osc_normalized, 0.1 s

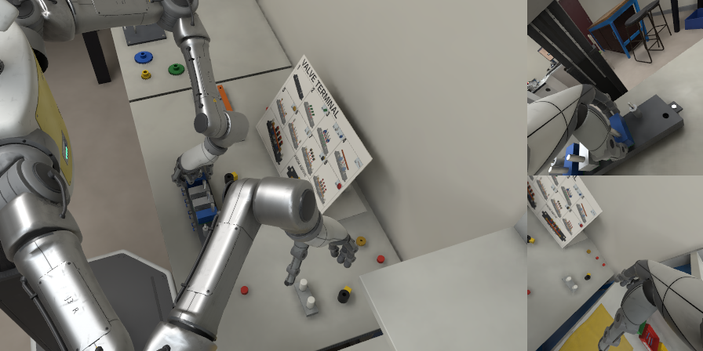R 538 -433 369, -17 -25 -95, 95 20 -23, 104, tips 9 -10 133, 25 112 135, 6 113 135, -11 113 131. L 405 62 64, 0 1 -100, 100 0 0, 54, tips 13 -14 134, 26 -85 136, 7 -85 136, -11 -46 60. Base. Camera 295 -797 1221, 21 56 -80, 95 -32 2

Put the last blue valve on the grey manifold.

[0.000, 0.000, 0.000, 0.000, 0.000, 0.000, -1.00, 0.000, 0.000, 0.000, 0.000, 0.000, 0.000, 0.000, 0.000, 0.000, 0.000, 0.000, 0.000, 0.000, -0.002, 0.003, 0.000, 0.000, 0.000, -0.07, 0.000, 0.000, 0.000, 0.000, 0.000, 0.000, 0.000, 0.000, 0.000, 0.000, 0.000, 0.000, 0.000, 0.000, 0.000]
